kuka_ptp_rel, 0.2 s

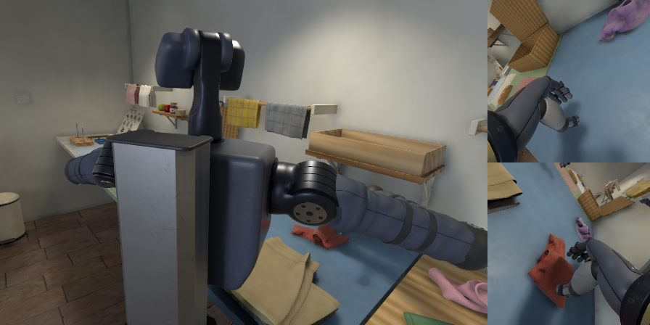R joints 26 73 -36 107 97 -42 -52, 507 -310 71, 29 4 -96, 44 88 17, 68, tips 15 5 124, 21 88 126, 4 89 125, -13 89 122, -27 89 109. L joints 54 62 -62 125 38 -79 66, 509 254 97, 4 1 -100, -99 -11 -4, 38, tips 15 -20 124, 21 -73 125, 4 -73 125, -13 -74 121, -28 -76 109. Torso joints 656. Base. Camera -454 -217 556, 93 24 -27, 27 -96 5

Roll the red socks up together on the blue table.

R: PTP_REL {A1 2.39, A2 -1.35, A3 -1.30, A4 0.68, A5 -4.80, A6 -2.43, A7 3.37}
R: GRIP(61.7)
R: SET_thumb({thumb_x -0.1, thumb_y 4.2, thumb_z 0.0})
R: SET_index({index_x 0.1, index_y -1.6, index_z 0.2})
R: SET_middle({middle_x 0.0, middle_y -0.3, middle_z 0.0})
R: SET_ring({ring_x 0.0, ring_y -4.2, ring_z 0.0})
R: SET_little({little_x 0.4, little_y -4.2, little_z 0.1})
L: PTP_REL {A1 -0.02, A2 0.02, A3 0.00, A4 -0.08, A5 0.03, A6 0.10, A7 -0.05}
L: GRIP(38.6)
